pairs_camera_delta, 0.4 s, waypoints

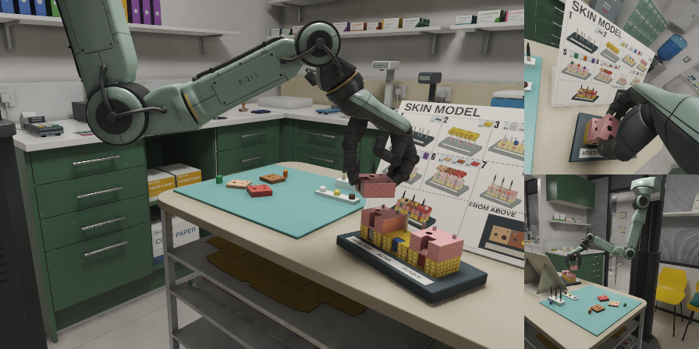R 208 3 733, -1 96 27, 100 0 4, 51, tips 20 20 149, 31 89 150, 8 89 150, -13 51 67. Base. Camera 347, 1 -96 -27

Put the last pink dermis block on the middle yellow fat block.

position x=+31 y=+6 z=-32 rotation rx=+0.0 ry=-16.4 rz=-5.0 grip=-15 thumb thumb_x=+1 thumb_y=+20 thumb_z=-3 index index_x=-1 index_y=-10 index_z=-1 middle middle_x=+0 middle_y=-11 middle_z=-3 ring ring_x=+0 ring_y=-1 ring_z=+0 | base forward=+0 left=+0 turn_left=+0.0
